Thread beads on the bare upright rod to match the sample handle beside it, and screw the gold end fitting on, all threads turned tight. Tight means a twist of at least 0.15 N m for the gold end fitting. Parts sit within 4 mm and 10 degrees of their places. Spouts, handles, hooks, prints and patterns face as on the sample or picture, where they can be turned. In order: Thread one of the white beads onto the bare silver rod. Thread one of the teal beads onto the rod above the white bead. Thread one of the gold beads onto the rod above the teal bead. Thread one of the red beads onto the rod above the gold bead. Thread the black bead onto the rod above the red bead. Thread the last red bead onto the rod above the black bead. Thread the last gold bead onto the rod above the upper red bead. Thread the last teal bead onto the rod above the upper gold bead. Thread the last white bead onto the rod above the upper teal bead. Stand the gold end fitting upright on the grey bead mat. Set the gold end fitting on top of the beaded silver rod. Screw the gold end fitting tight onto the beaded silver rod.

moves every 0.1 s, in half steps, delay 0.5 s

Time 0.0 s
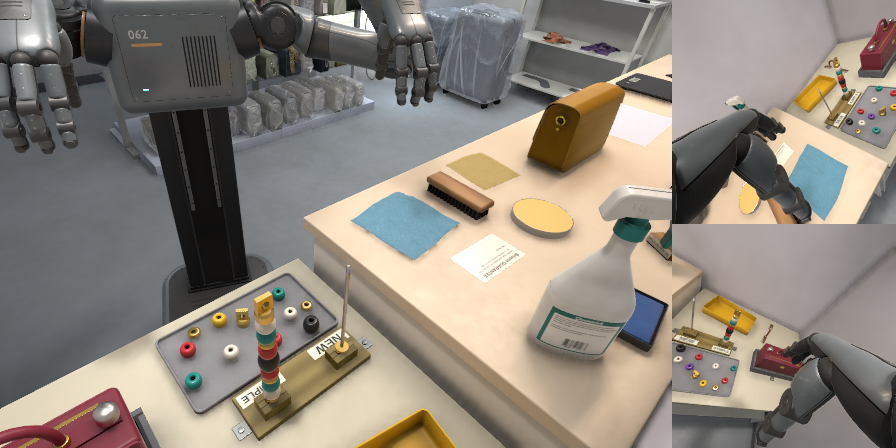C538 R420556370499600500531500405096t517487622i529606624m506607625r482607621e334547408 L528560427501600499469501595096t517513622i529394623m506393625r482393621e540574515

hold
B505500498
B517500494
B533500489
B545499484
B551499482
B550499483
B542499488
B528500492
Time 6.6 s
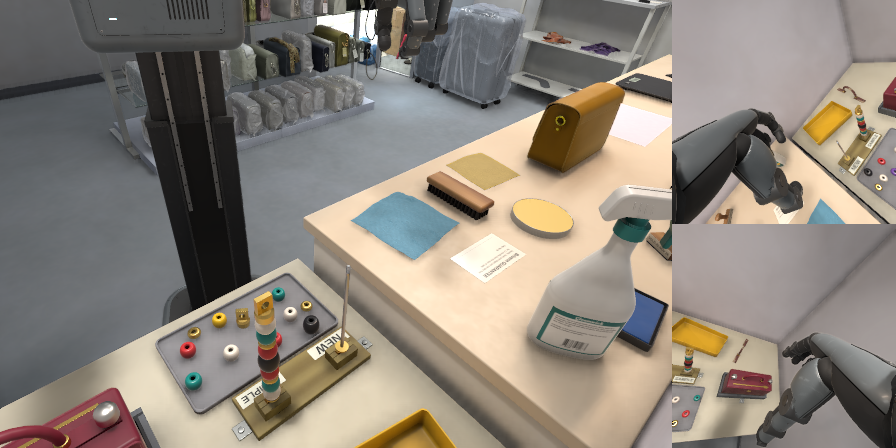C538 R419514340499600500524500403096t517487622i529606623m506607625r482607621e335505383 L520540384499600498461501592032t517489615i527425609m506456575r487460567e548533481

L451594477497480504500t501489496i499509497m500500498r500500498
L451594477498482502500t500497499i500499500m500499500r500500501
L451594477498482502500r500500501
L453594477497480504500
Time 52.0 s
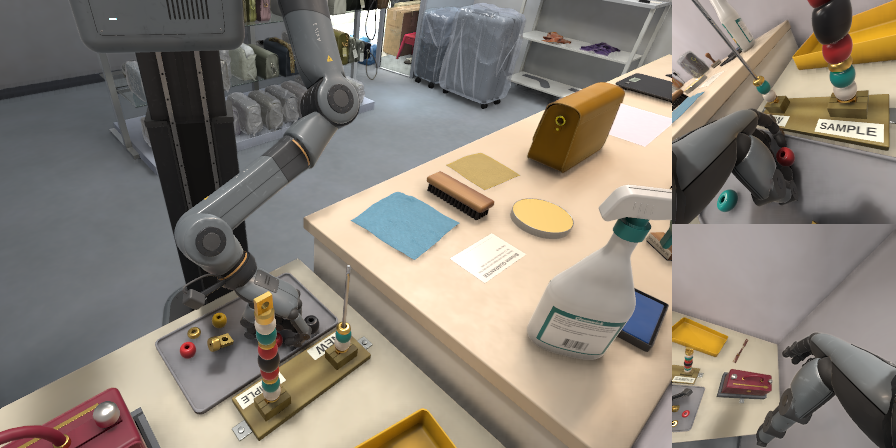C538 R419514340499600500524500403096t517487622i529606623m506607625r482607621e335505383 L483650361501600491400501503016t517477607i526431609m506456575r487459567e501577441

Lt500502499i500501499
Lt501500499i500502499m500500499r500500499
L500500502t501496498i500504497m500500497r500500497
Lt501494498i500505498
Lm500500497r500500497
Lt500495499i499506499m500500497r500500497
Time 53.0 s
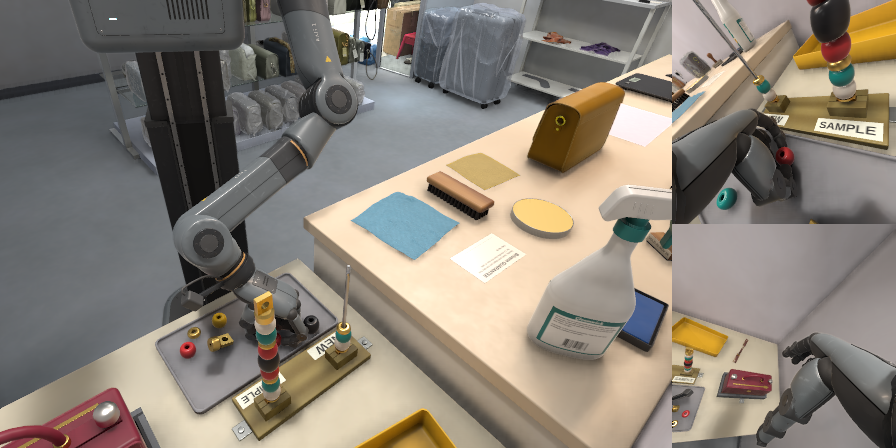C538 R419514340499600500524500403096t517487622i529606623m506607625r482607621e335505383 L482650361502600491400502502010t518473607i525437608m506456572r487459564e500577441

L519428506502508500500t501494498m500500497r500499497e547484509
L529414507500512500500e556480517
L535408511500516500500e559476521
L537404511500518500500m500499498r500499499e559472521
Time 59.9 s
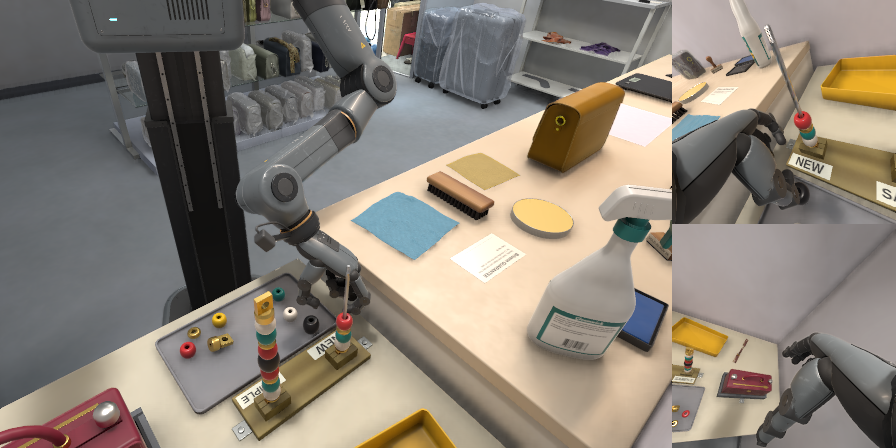C538 R419514340499600500524500403096t517487622i529606623m506607625r482607621e336505383 L503637367498598478400498499022t517480608i526427609m506457575r487460566e517576458

L500502502500498500500
hold
hold
hold
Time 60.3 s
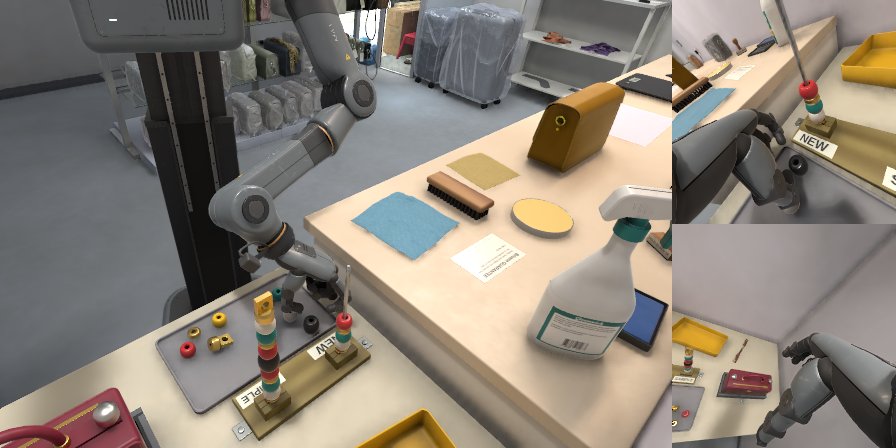C538 R419514340499600500524500403096t517487622i529606623m506607625r482607621e336505383 L497642371503598482402500482022t517480608i526427609m506457575r487460566e509580455

L500504492t500499499i500501499
L499510484t501496499i500504499m500500499r500500499
L499516486t500499500i500501500m500499500r500500501
L500520492t500497500i500502500m500500499r500500499
L501520496t500501500m500500501r500500501
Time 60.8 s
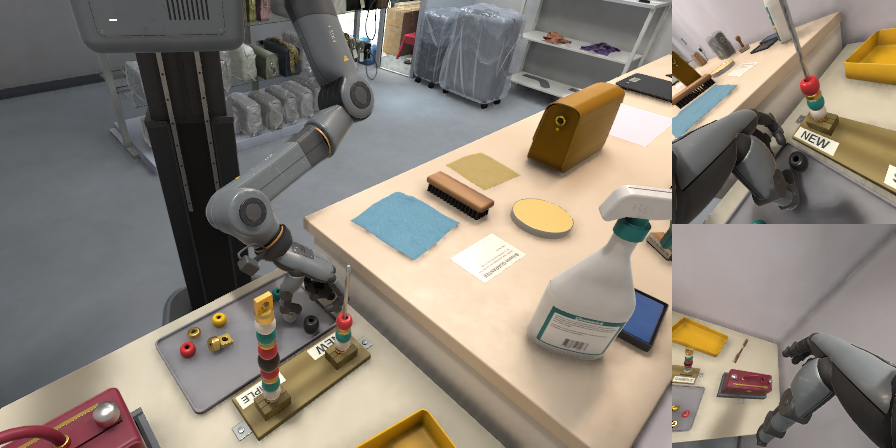C538 R419514340499600500524500403096t517487622i529606623m506607625r482607621e336505383 L497643371503598482402500481022t517480608i526427609m506457575r487460566e509580455

L500516500500500502500t500498499i500503499m500500499r500500499
L500510502t500501500i500499500m500500501r500500501
hold
Li500498501
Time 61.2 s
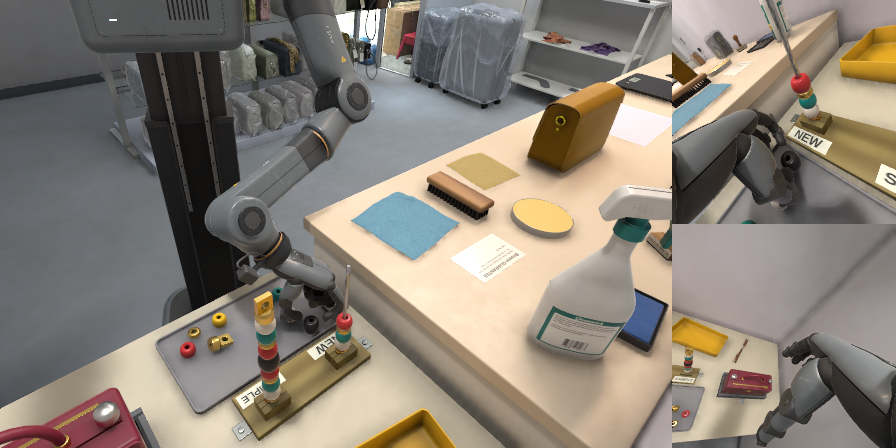C538 R419514340499600500524500403096t517487622i529606623m506607625r482607621e336505383 L497646369503598483402500481019t517478608i526429608m506456574r487460566e507580453

hold
Lt500498500i500502500
Lt500495500i500505500
hold
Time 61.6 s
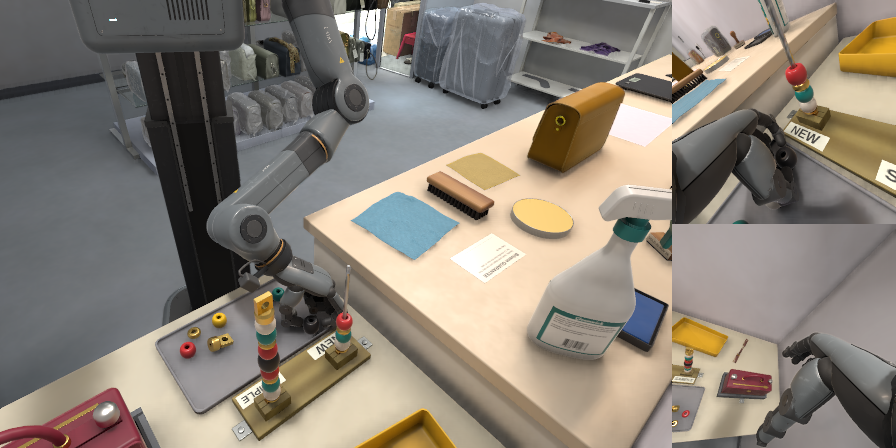C538 R419514340499600500524500403096t517487622i529606623m506607625r482607621e336505383 L497648369502598483402499481019t517478607i526429608m506456575r487460567e506580453

Li500505500
Li500505500
Lt500502500i500501500m500500499r500500499
Lt500499499i500502498m500500498r500500498
Lt501495498i500504497m500500497r500500497
Li500504498m500500497r500500497
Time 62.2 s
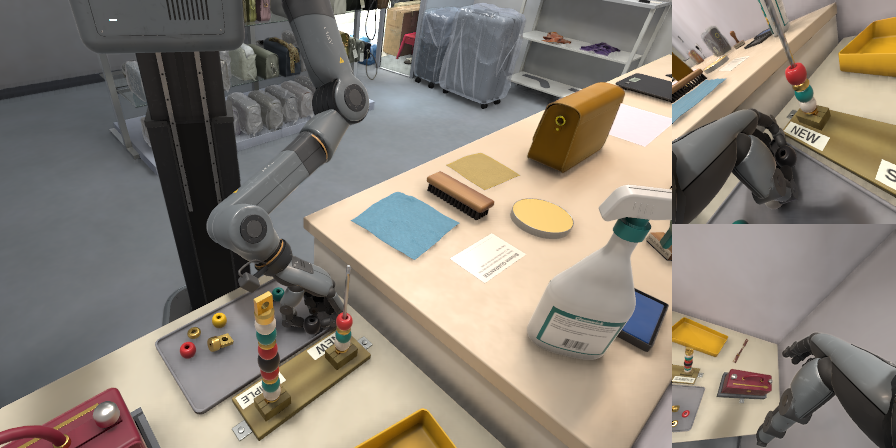C538 R419514340499600500524500403096t517487622i529606623m506607625r482607621e336505383 L497648369502598483402499481012t517474608i526434609m506456575r487460567e506580453

Lt501494499i500505499m500500497r500500497
Lm500500497r500500497
Li499506498m500500497r500500497
Lm500500497r500500497
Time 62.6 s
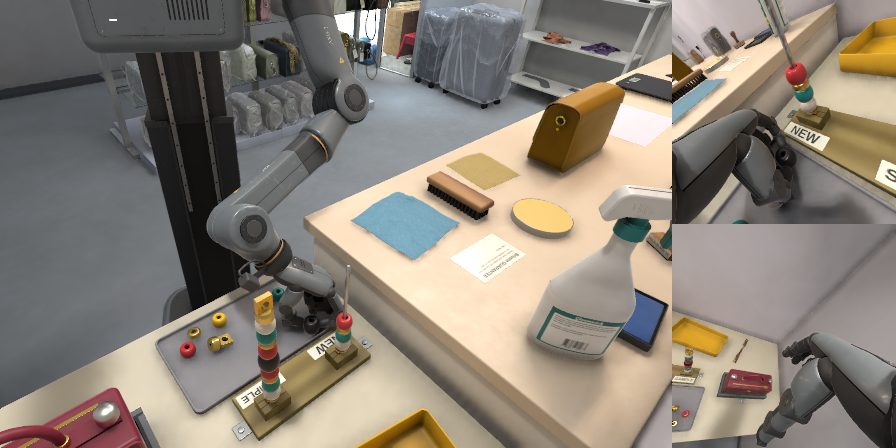C538 R419514340499600500524500403096t517487622i529606623m506607625r482607621e336505383 L497648369502598483402499481012t517474607i526435608m506456573r487460565e506580453

hold
Li499507498m500500497r500499497
hold
L500498500m500500497
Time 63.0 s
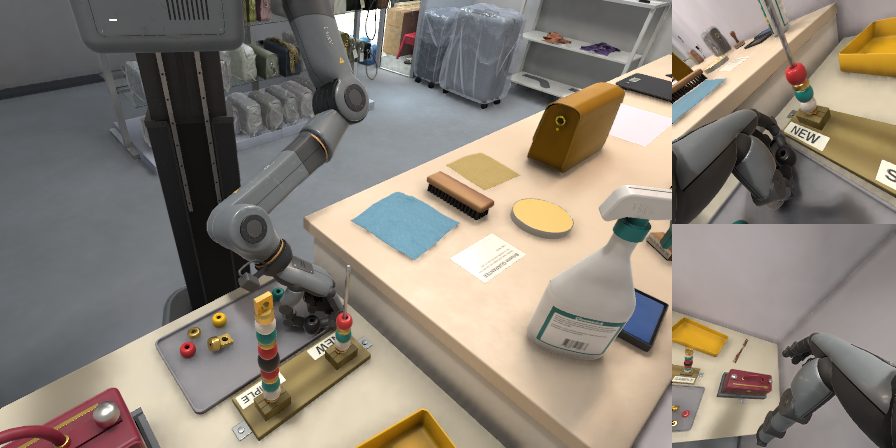C538 R419514340499600500524500403096t517487622i529606623m506607625r482607621e336505383 L497648369502598483402499481011t517474607i526435609m506456569r487460561e506580453

L500486500m500499498r500499499
L502470498500502500500
L507444495500508500500e526486503
L512420492500516500500e540478503
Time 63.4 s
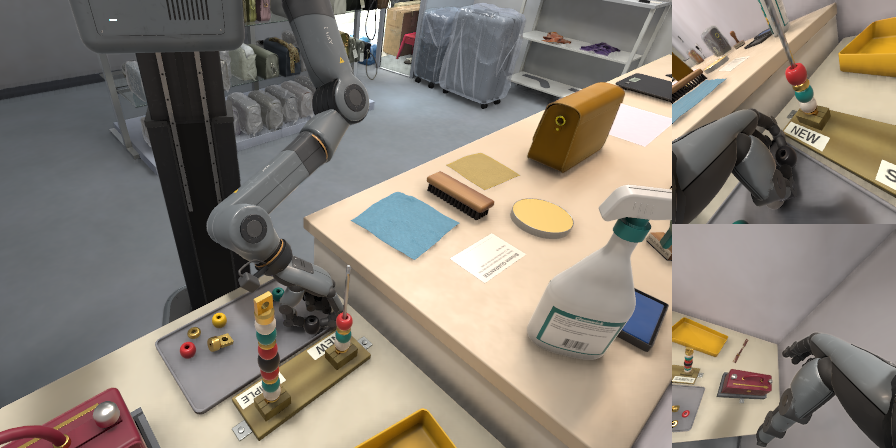C538 R419514340499600500524500403096t517487622i529606623m506607625r482607621e336505383 L497648369502598483402499482011t517474608i526435609m506456565r487459557e506580453

L517404487500526500500e548472505
L519398485500530500500e552468506
L519394485500532500500e550466503
L519394483500532500500e549462501
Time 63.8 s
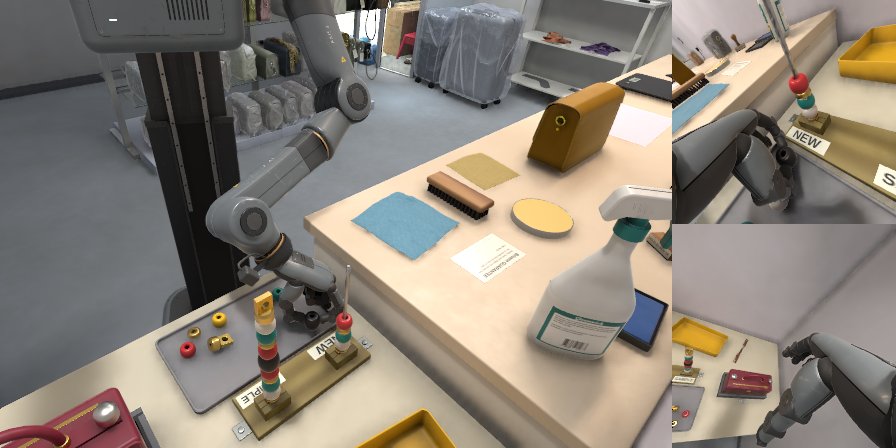C538 R419514340500600500524500403096t517487622i529606623m506607625r482607621e335505383 L498641368502598483401499484012t517474608i526436609m506455564r487458557e509579453

L522396482500532500500
L524398480500530500500
L531410473500528500500
L538428469500526500500
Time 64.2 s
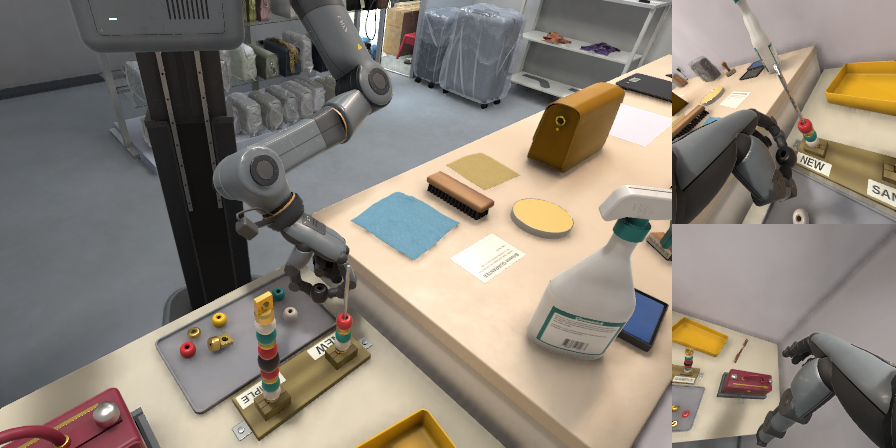C538 R419514340499600500524500403096t517487622i529606623m506607625r482607621e335505383 L501619365498598482400499505012t517474608i526436609m506455564r487458557e520572455

L534460470500520500500e525466495
L525488476500512500500
L515498486500506500500
hold
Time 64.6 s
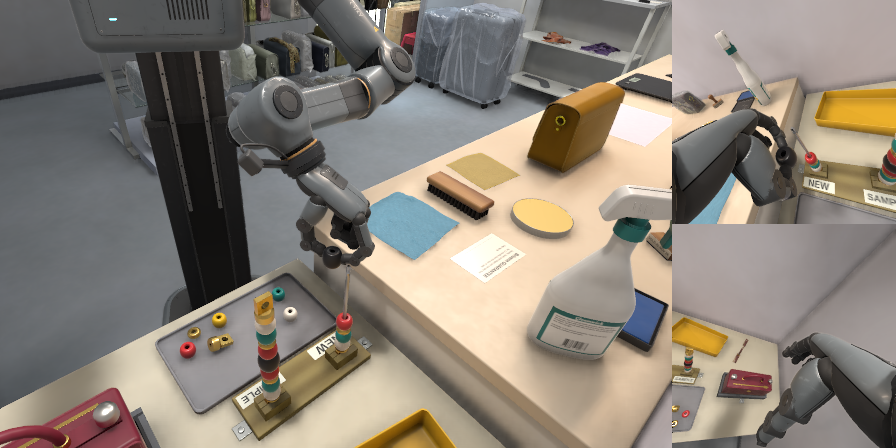C538 R419514340500600500524500403096t517487622i529606623m506607625r482607621e335505383 L507598361495598483404499528012t517474608i526436609m506455564r487458557e529564455

hold
hold
hold
hold
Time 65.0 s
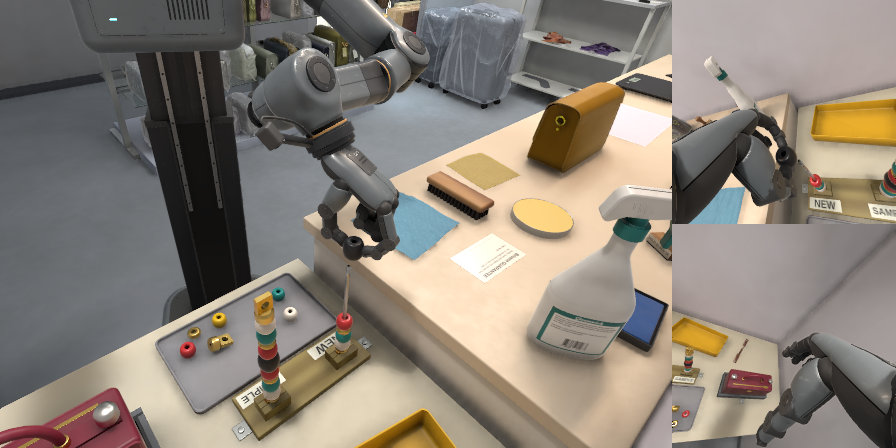C538 R419514340499600500524500403096t517487622i529606623m506607625r482607621e335505383 L513592356493599484408499538012t517474608i526436609m506455564r487458557e533559454

L494506497
L489512492
L491514492
L495516495
L498516498
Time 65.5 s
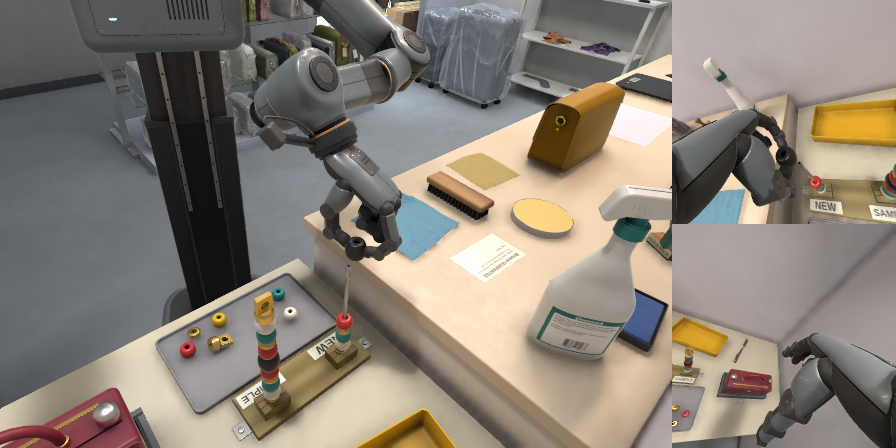C538 R419514340499600500524500403096t517487622i529606623m506607625r482607621e335505383 L513592356493598484408499538012t517474608i526436609m506455564r487458557e533559454

L500514500
L500516500
L500522500
L500526502
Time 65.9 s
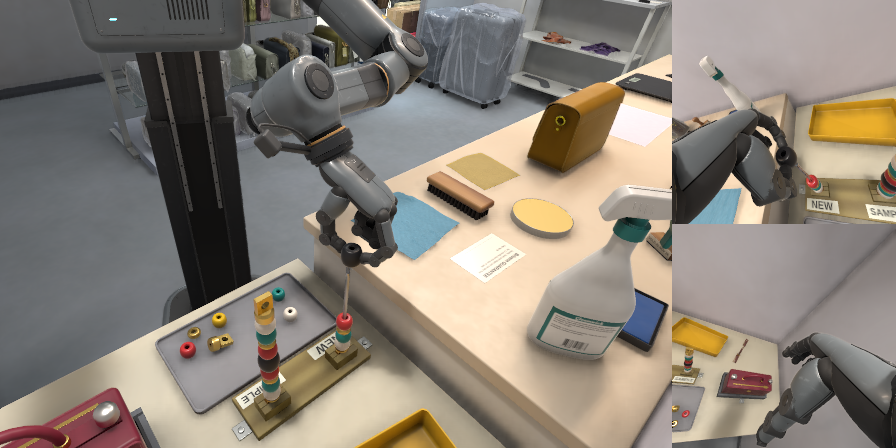C538 R419514340499600500524500403096t517487622i529606623m506607625r482607621e335505383 L511595354493599484408499538012t517474608i526436609m506455564r487458557e532560453

L500528502498500500500
L500534500493500505500
L500542502488500508500
L502554502484500511500e500512533
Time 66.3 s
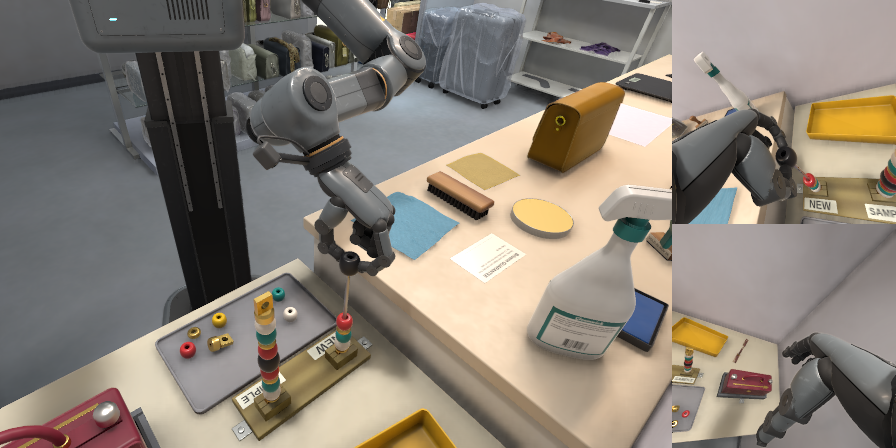C538 R419514340499600500524500403096t517487622i529606623m506607625r482607621e335505383 L511599354493599484408499538012t517474608i526436609m506455564r487458557e531561453

L502562502484498511500e498512532
L502560502491498506500
L500552500
L498536500
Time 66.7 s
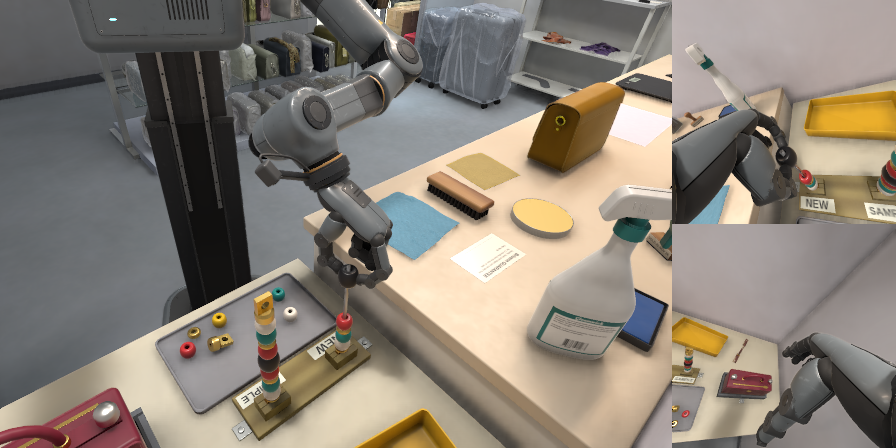C538 R419514340500600500524500403096t517487622i529606623m506607625r482607621e335505383 L511606354491598481408499538012t517474608i526436609m506455564r487458557e530564457

L500520500
L500510500
hold
hold
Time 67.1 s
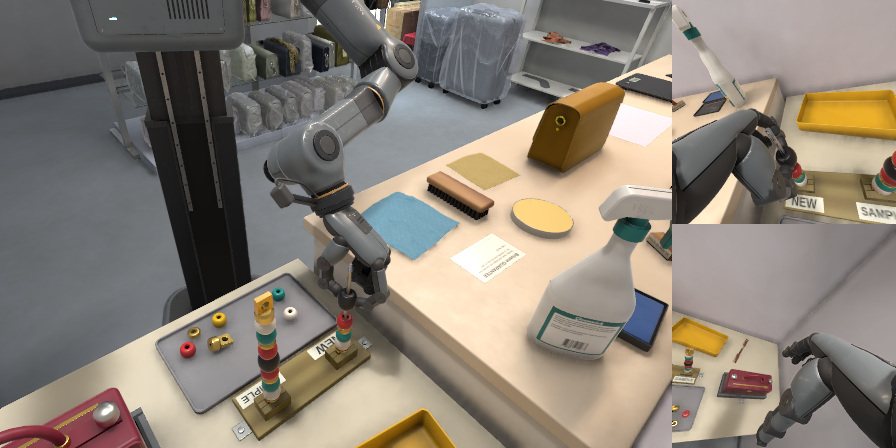C538 R419514340499600500524500403096t517487622i529606623m506607625r482607621e335505383 L511618354485595473408497538012t517474608i526436609m506455564r487458557e528567461

hold
L500502498500500500500
hold
hold
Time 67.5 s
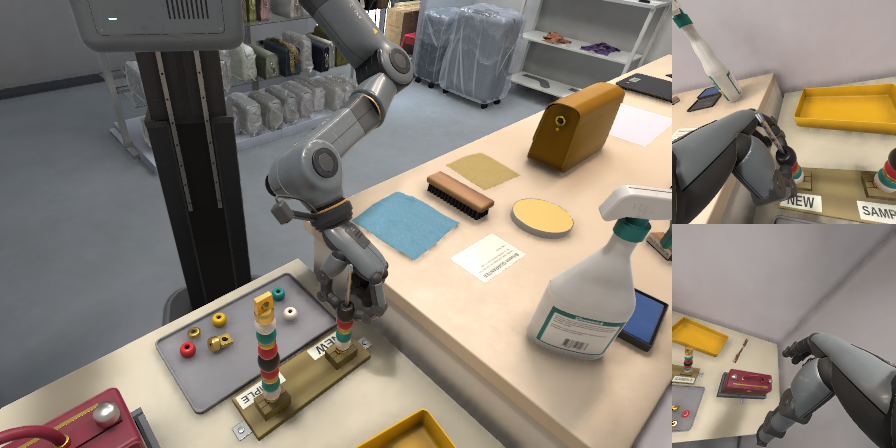C538 R419514340500600500524500403096t517487622i529606623m506607625r482607621e335505383 L511622354486595472408497538012t518474608i526436609m506455564r487458557e528568461

hold
L500500500
hold
hold
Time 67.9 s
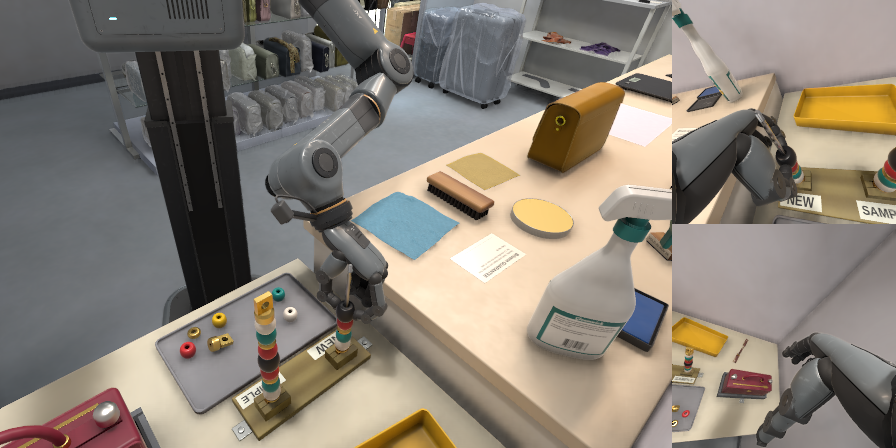C538 R419514340499600500524500403096t517487622i529606623m506607625r482607621e335505383 L511622354486595472408497538012t518474608i526436609m506455564r487458557e528568461

hold
L500500500
hold
hold
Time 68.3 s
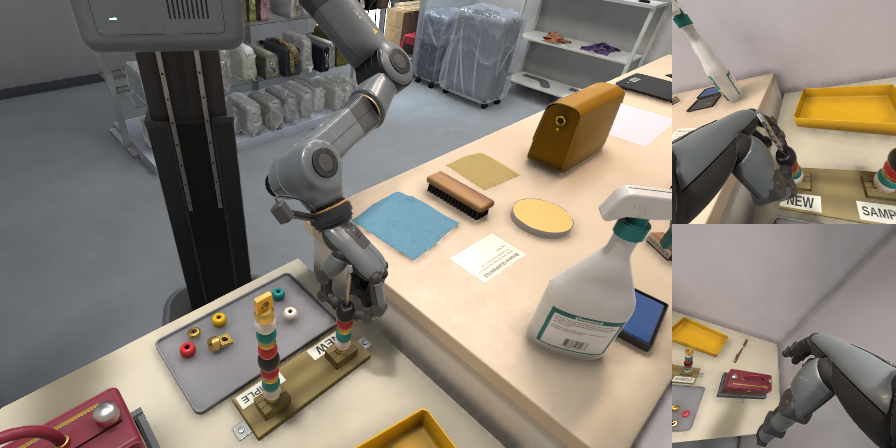C538 R419514340499600500524500403096t517487622i529606623m506607625r482607621e335505383 L511622354486595472408497538012t518474608i526436609m506455564r487458557e528568461

hold
hold
Lt500497499i500504498
Lt500499500i500501500
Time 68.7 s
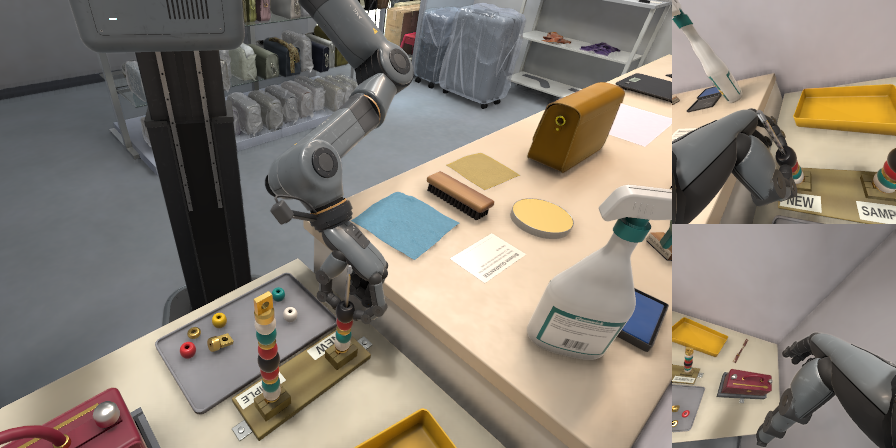C538 R419514340499600500524500403096t517487622i529606623m506607625r482607621e335505383 L511622353486595472408497538012t517474608i526436609m506455564r487458557e528568461

Lt500501500i500499500
Lt500502500i500498500
Lt500503500i500498500
Lt500503500i500498500
Lt500506500i500494500m500501504r500501503
Lt500503500m500500506r500501505
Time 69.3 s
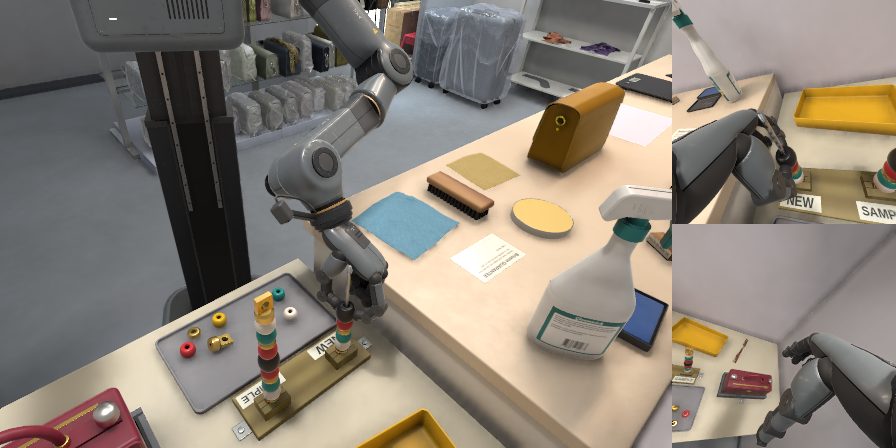C538 R419514340499600500524500403096t517487622i529606623m506607625r482607621e335505383 L511622353486595472408497538013t517474608i526434610m506455564r487458557e528568461

Lm500500506r500501505
Li500499499m500500506r500501506
Lm500501505r500501505
hold
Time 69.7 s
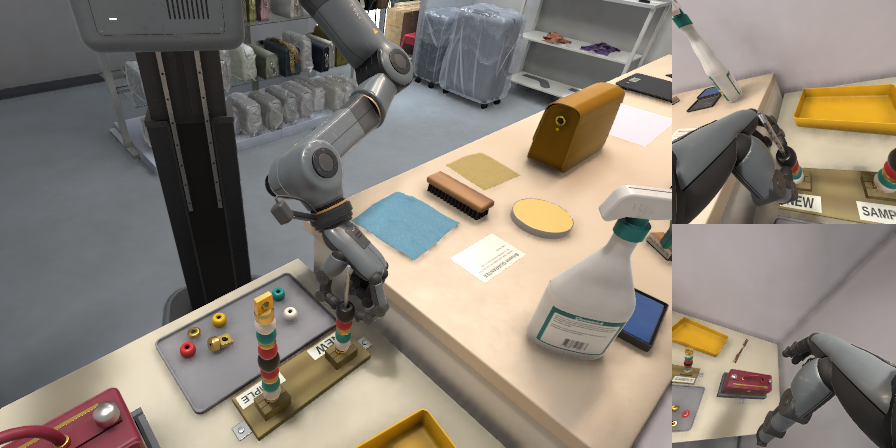C538 R419514340499600500524500403096t517487622i529606623m506607625r482607621e335505383 L511622353486595472408497538017t517477608i526432610m506455564r487458557e528568461

L501500506m500500502
L503498519502502498500
L496500534503504496500
L481502549505508497500r500500501
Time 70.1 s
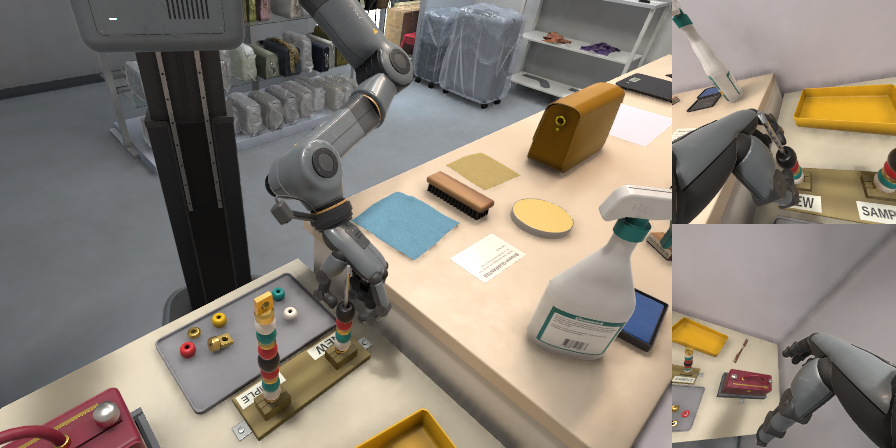C538 R419514340499600500524500403096t517487622i529606623m506607625r482607621e335505383 L511622353486595472408497538022t517480608i526428609m506456572r487460564e528568461

L457508557507510495500
L433520555508510491500e492512513
L419528544508512491500
L411530530509512494500
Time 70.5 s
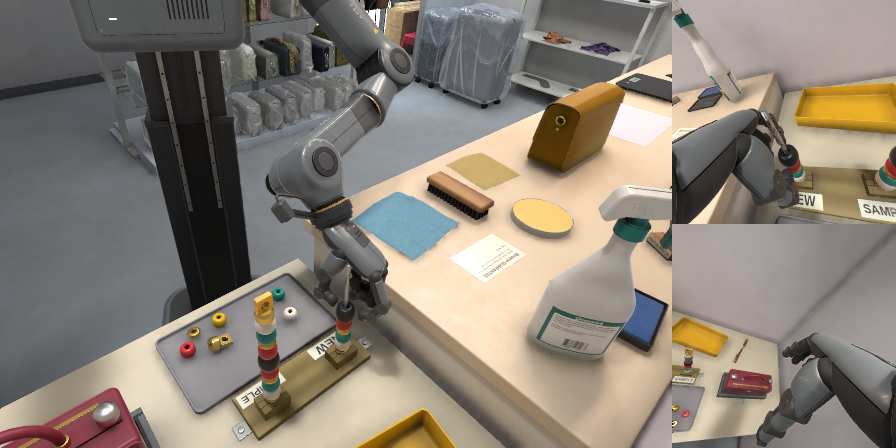C538 R419514340499600500524500403096t517487622i529606623m506607625r482607621e335505383 L511622357486595474408498539021t517480608i526427609m506456575r487460566e529567464

L407534517509512494500
L406534503510512492500e453530459
L408534489510512492500e447526447
L411534473507512493500e440522440
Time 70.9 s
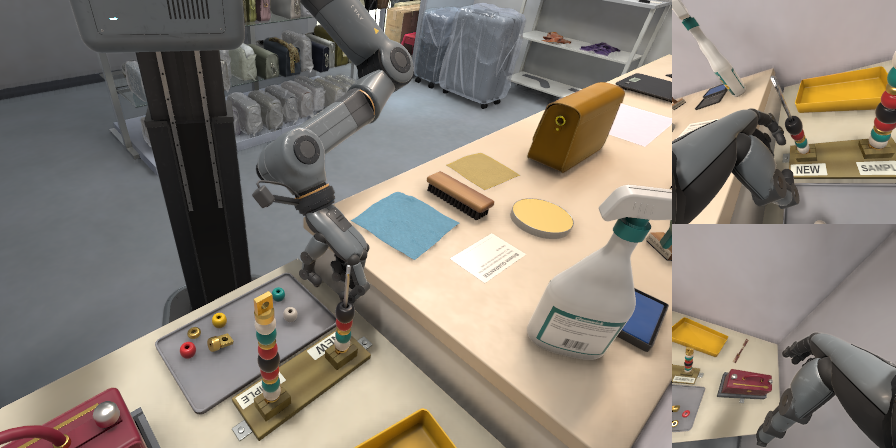C538 R419514340499600500524500403096t517487622i529606623m506607625r482607621e335505383 L498626369490597480412500547021t517480608i526427609m506456575r487460567e527570468

L411534463507512493500e433518435
L414532457510512492500e427512431
L419530456509512494500e426504437
L427526458507510495500e429498444
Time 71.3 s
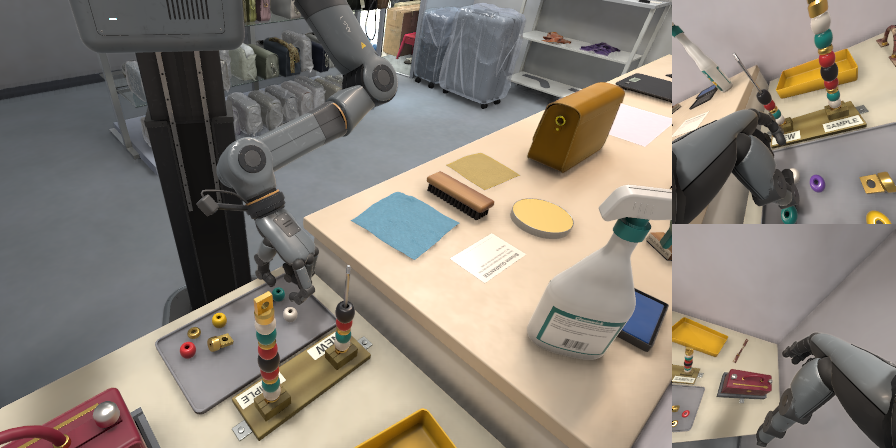C538 R419514340499600500524500403096t517487622i529606623m506607625r482607621e335505383 L480632371493599487415502553021t517480608i526427609m506456575r487460567e517576459

L441520467505508495500
L459514478503506496500
L478508488500504498500
hold
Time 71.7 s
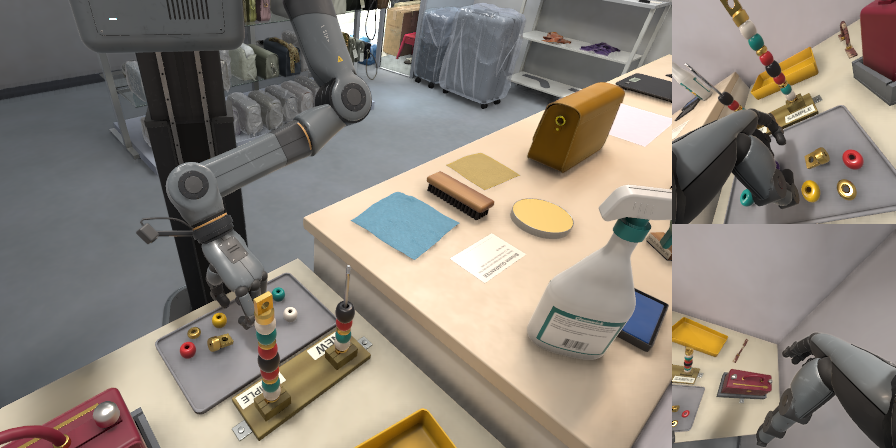C538 R419514340499600500524500403096t517487622i529606623m506607625r482607621e335505383 L461640363499600494421503561021t517480608i526427609m506456575r487460567e501579445

hold
hold
hold
hold
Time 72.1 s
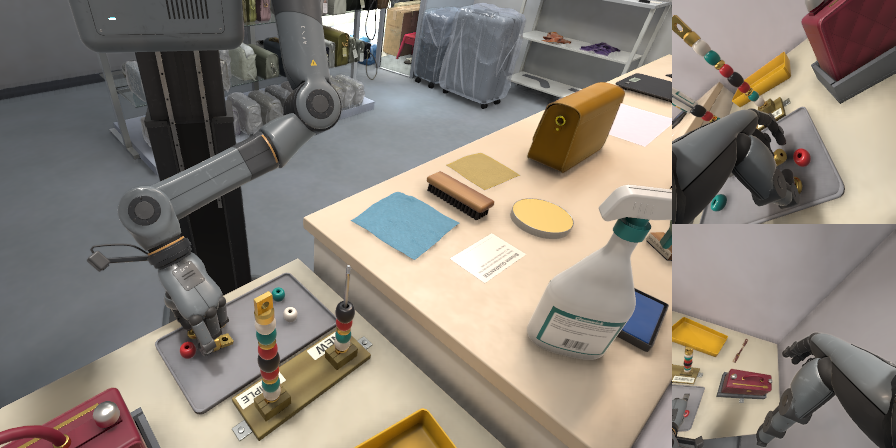C538 R419514340499600500524500403096t517487622i529606623m506607625r482607621e335505384 L450644356502600498424503565021t517480608i526427609m506456575r487460567e491578438

L497504495t500498500i500501500
L496508491t500497499i500502499m500500499r500500499
L494512491t500498500i500502500m500500501r500499500
L495516495i500501500m500500501
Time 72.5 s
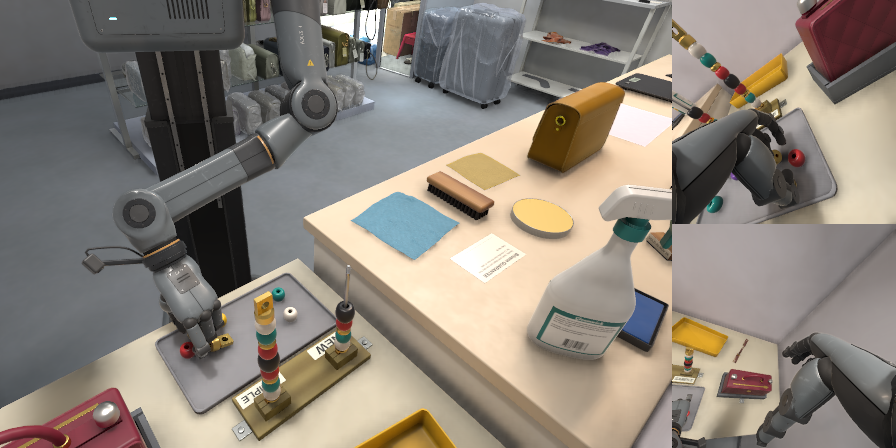C538 R419514340499600500524500403096t517487622i529606623m506607625r482607621e335505383 L450644356502600497424503565021t517480608i526427609m506456575r487460567e491578438

L498514498t500498500i500503500m500500499r500500499
L500512500t500501500i500500501m500500499r500501500
Lt500498499i500502499m500500499r500500499
Lt500499500i500500501m500500501r500500501
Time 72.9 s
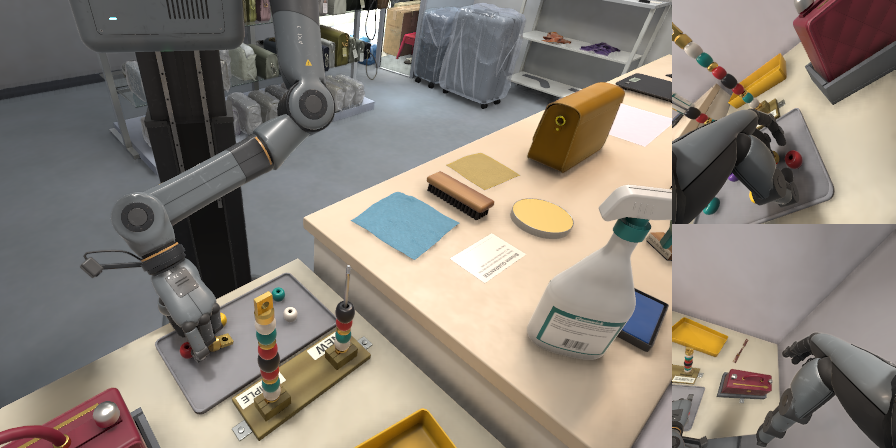C538 R419514340499600500524500403096t517487622i529606623m506607625r482607621e335505383 L449646354502600498424503565018t517478607i526429608m506456575r487460566e489578437

Lt500499500i500502500m500500501r500499500
Lt500501500i500500501r500500501
Lt500498500i500503500
Lt500496500i500505500
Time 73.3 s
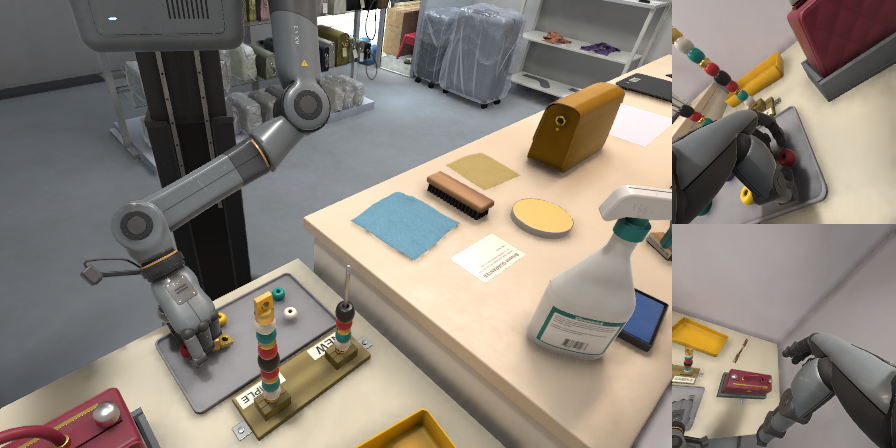C538 R419514340499600500524500403096t517487622i529606623m506607625r482607621e335505383 L448649354502600498424503565017t517477607i526431609m506456574r487460566e488578437

Li500505500
Lt500497500i500505500
Lt500502500i500501500
Lt500499499i500502498m500500499r500500499
Lt501496498i500504497m500500497r500500497
Lt501494498i500505497
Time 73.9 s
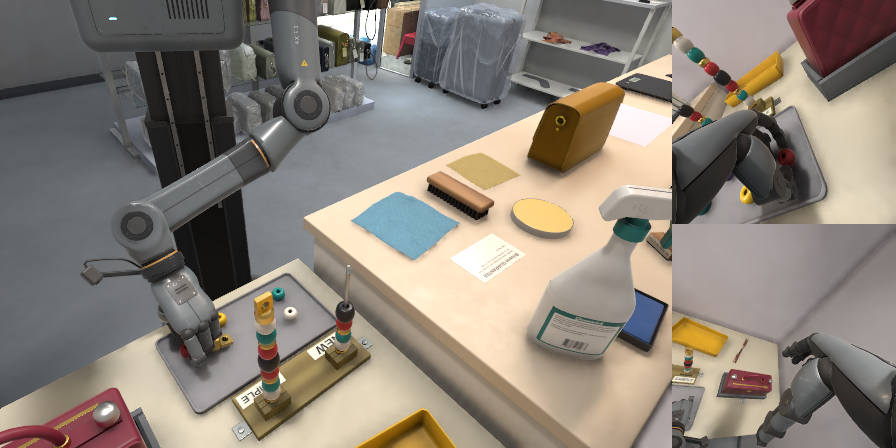C538 R419514340499600500524500403096t517487622i529606623m506607625r482607621e335505383 L448649354502600497424503565011t517474608i526435609m506456575r487460567e488578437

L500500500i500504498m500500497r500500497
Lt501494498i500506498m500500497r500500497
Lm500500497r500500497
Lm500500497r500500497
